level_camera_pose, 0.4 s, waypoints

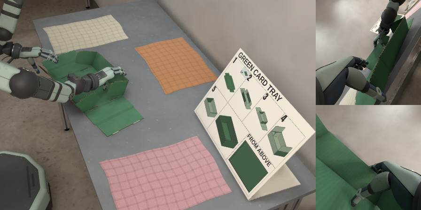R -164 944 1165, 34 81 48, 67 -57 48, 81, tips 13 -9 102, 18 91 103, 4 90 106, -10 91 102. L -444 929 1229, 54 84 4, -84 54 -7, 81, tips 12 10 103, 18 -89 104, 3 -89 105, -11 -90 102. Base. Camera 982, 1 68 73, 100 -2 0
R459736541534581548567443548081t500500500i500500500m500500500r500500500 L389732557554584504416554493081t500500500i500500500m500500500r500500500 B500500500

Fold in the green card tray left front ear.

R458739541534581547567444549081t501494498i500496501 L391734555553585504416553493081m500501500
